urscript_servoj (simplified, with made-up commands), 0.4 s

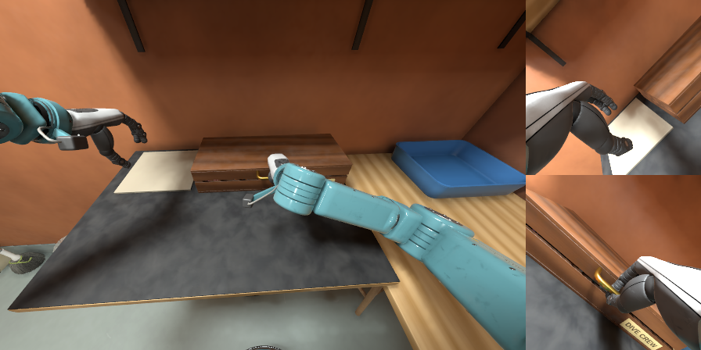R joints 67 22 -65 121 8 -100 68, 541 -55 69, 35 1 -94, 94 1 35, 0, tips 11 46 122, 17 52 124, 7 45 63. L joints 103 72 -73 124 63 -68 49, 540 283 189, 26 -3 -97, -96 13 -26, 59, tips 15 -10 124, 21 -84 126, 4 -84 126. Torso joints 227. Base. Head -3 43. Camera 185 -4 426, 73 -4 -68, -5 -100 0
right: servoj([1.1770, 0.3844, -1.1336, 2.1183, 0.1467, -1.7461, 1.1884])
right: rq_move(255)
right: set_thumb([0.011, 0.046, 0.122])
right: set_index([0.017, 0.052, 0.124])
right: set_middle([0.007, 0.045, 0.063])
left: servoj([1.7930, 1.2516, -1.2805, 2.1705, 1.0925, -1.1897, 0.8595])
left: rq_move(97)
left: set_thumb([0.015, -0.010, 0.124])
left: set_index([0.021, -0.084, 0.126])
left: set_middle([0.004, -0.084, 0.126])
set_torso([0.227])
set_base([0.000, 0.000, 0.0000])
set_head([-0.0508, 0.7499])

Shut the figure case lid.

right: servoj([1.1760, 0.3842, -1.1342, 2.1217, 0.1454, -1.7492, 1.1890])
right: set_thumb([0.012, 0.041, 0.123])
right: set_index([0.017, 0.057, 0.124])
right: set_middle([0.007, 0.045, 0.064])
left: rq_move(96)
set_head([-0.0509, 0.7475])
